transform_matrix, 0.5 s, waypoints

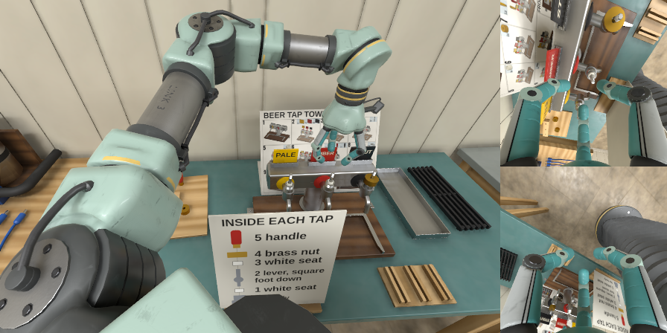R 396 -259 370, 0 0 -100, -79 62 0, 35, tips 0 -25 147, 22 13 147, -22 13 146. L 559 240 289, 1 0 -100, 9 -100 0, 47, tips 0 32 146, 27 -16 146, -27 -16 146. Base. Head 45 42. Camera 86 59 669, 52 53 -67, 71 -71 0
right matrix: -0.615 -0.788 0.004 0.396 -0.788 0.615 0.002 -0.259 -0.004 -0.001 -1.000 0.370; gripper: 0.035; thumb: 0.000 -0.025 0.147; index: 0.022 0.013 0.147; middle: -0.022 0.013 0.146
left matrix: 0.996 0.091 0.005 0.559 0.091 -0.996 0.001 0.240 0.005 0.000 -1.000 0.289; gripper: 0.047; thumb: 0.000 0.032 0.146; index: 0.027 -0.016 0.146; middle: -0.027 -0.016 0.146
base: 0.000 0.000 0.000
head: 0.784 0.732

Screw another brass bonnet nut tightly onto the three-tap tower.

right matrix: -0.615 -0.788 0.004 0.396 -0.788 0.615 0.001 -0.259 -0.003 -0.002 -1.000 0.370; thumb: 0.000 -0.026 0.147; middle: -0.023 0.013 0.147
left matrix: 0.739 0.673 0.001 0.441 0.673 -0.739 0.001 0.382 0.002 0.000 -1.000 0.271
